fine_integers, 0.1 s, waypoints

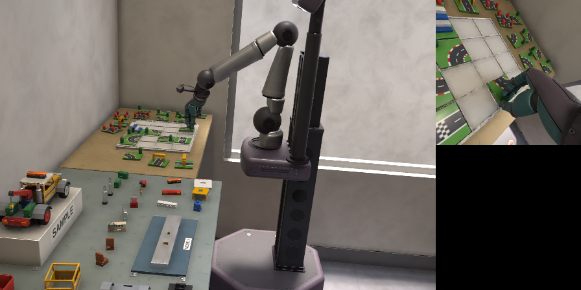R 377 -51 46, -4 10 -99, 49 -87 -11, 7, tips 15 35 125, 24 56 126, 7 58 125, -10 42 60, -21 41 55. Base. Camera 197 1762 623, 3 -94 -34, -100 -6 6
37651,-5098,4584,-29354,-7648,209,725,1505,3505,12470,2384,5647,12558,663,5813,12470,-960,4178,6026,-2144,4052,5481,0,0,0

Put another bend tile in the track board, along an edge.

37449,-4858,3680,-30124,-7882,-584,0,1606,3853,12369,2365,5613,12533,663,5762,12419,-969,4115,5944,-2135,4047,5556,17,-5,4
